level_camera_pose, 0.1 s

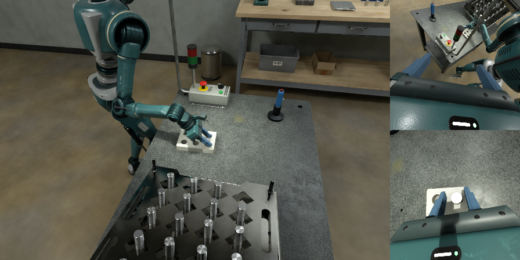R 27 775 757, 64 77 -2, -3 0 -100, 42. L -151 339 1484, 29 61 -74, -89 -12 -45, 110. Base. Camera 827, -3 68 73, 100 5 0
R507694439564577498497500400042 L462585621529561426411488455110 B500500500

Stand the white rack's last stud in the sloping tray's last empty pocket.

hold
